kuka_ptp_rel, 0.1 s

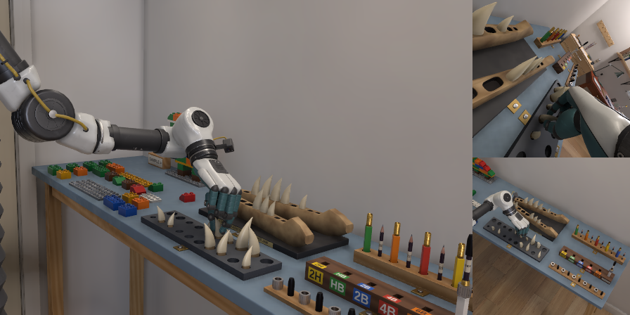R joints 24 13 58 -30 -87 80, 444 -463 839, -21 -6 -98, 7 -100 5, 0, tips 15 36 124, 16 58 125, 7 44 72, -10 40 64, -21 39 57. Torso joints 448. Base. Camera -250 -1221 1195, 68 70 -20, 72 -69 4

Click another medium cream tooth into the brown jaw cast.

PTP_REL {A1 -0.17, A2 0.23, A3 1.95, A4 0.24, A5 -1.51, A6 -0.94}
SET_middle({middle_x 0.0, middle_y 0.0, middle_z -1.2})
SET_ring({ring_x 0.1, ring_y -0.1, ring_z -1.2})
SET_little({little_x 0.4, little_y -0.3, little_z -1.2})
